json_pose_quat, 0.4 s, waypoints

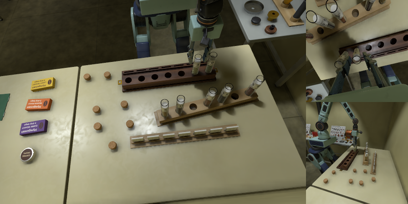R 405 108 151, 0 0 -100, 0 -100 0, 46. Base. Camera 868 -79 728, -44 -3 -90, 10 99 -8
{"arm": {"position": [0.405, 0.108, 0.151], "rotation": [0.001, -1.000, 0.002, 0.001], "gripper": 0.046}, "base": [0.000, 0.000, 0.000]}

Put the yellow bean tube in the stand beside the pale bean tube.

{"arm": {"position": [0.411, 0.103, 0.184], "rotation": [0.001, -1.000, 0.002, 0.000]}}
